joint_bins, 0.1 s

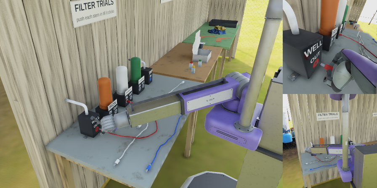R joints -53 81 246 -45 -87 142, 614 502 34, 46 14 -88, 28 -96 0, 0, tips 19 35 104, 19 59 104, 7 32 70, -8 29 64, -17 31 56. Torso joints 674. Base. Camera -176 1140 837, 54 -68 -48, -79 -62 -1

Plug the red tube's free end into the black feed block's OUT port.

129 128 131 129 127 126 0 128 128 128 128 128 128 128 128 128 128 128 128 128 128 128 128 128 128 128
